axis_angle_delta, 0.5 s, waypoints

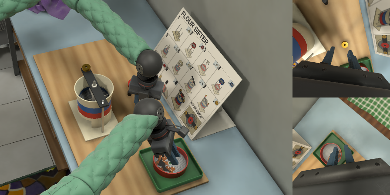R 958 -34 157, 46 -9 -88, -19 -98 0, 20. L 864 219 105, 0 -1 -100, 97 -23 0, 42. Base. Camera 779 -906 1369, 5 68 -73, 100 0 7

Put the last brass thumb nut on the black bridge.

right position: -0.1 0.0 0.1; rotation: 0.66 -0.75 0.09 0.1
left position: 1.5 -0.7 -6.4; rotation: 0.01 -0.01 1.00 23.2
base: 0.0 0.0 0.0
